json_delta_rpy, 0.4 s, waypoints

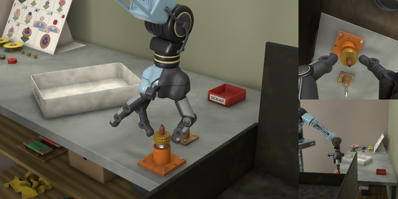R 779 -151 93, -3 4 -100, -57 82 5, 48, tips 0 -36 176, 30 119 161, 0 35 178, -30 122 160. Camera 277 -994 603, 44 80 -40, 87 -49 -1

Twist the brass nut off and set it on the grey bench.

{"arm": {"position": {"x": 0.0, "y": 0.7, "z": 0.3}, "rotation": {"roll": 0.1, "pitch": -0.1, "yaw": -45.8}, "index": {"index_x": 0.0, "index_y": 5.0, "index_z": -4.0}, "middle": {"middle_x": 0.0, "middle_y": 0.1, "middle_z": -0.2}, "ring": {"ring_x": 0.0, "ring_y": 3.9, "ring_z": -4.0}}}
